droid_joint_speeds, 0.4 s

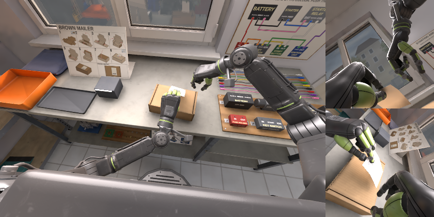R joints 58 37 -51 94 78 -74 -33, 525 -124 157, 13 -4 -99, 28 96 -1, 12, tips 15 28 125, 15 66 125, 6 44 74, -10 40 66, -22 39 60. L joints 12 14 -58 105 90 49 -85, 476 -26 155, 93 -17 -31, -31 6 -95, 0, tips 15 -42 125, 17 -54 125, 6 -44 68, -10 -41 61, -21 -40 55. Torso joints 397. Base. Head 6 56. Camera 93 6 594, 56 6 -83, 10 -100 0

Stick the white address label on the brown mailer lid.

[0.00, 0.00, 0.00, 0.00, 0.00, 0.00, 0.00, 0.87, 0.000, 0.000, 0.000, 0.000, 0.000, 0.000, 0.000, 0.000, 0.000, 0.000, 0.000, 0.000, 0.000, 0.000, 0.000, -0.04, 0.02, -0.03, -0.09, 0.09, 0.02, 0.01, 1.00, 0.000, 0.000, 0.000, 0.000, 0.000, 0.000, 0.000, 0.000, 0.000, 0.000, 0.000, 0.000, 0.000, 0.000, 0.000, -0.003, 0.000, 0.000, 0.000, 0.00, 0.00]
